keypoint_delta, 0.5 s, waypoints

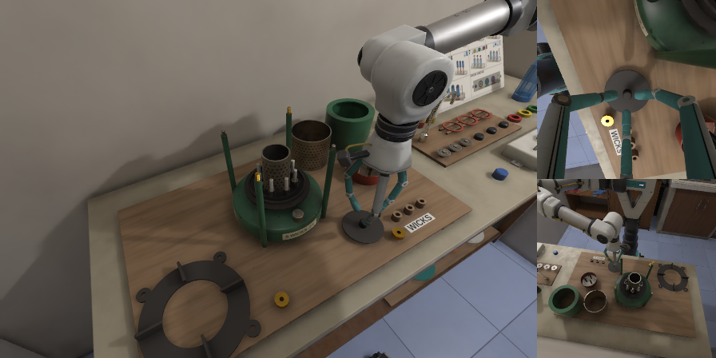R 190 449 358, 0 100 0, 26 0 97, 30, tips 0 -22 199, 18 11 199, -19 11 199. Camera 1322, -3 69 72, 100 5 0

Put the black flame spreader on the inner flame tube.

R502536501498499497500499506t500500500i500500500m500500500
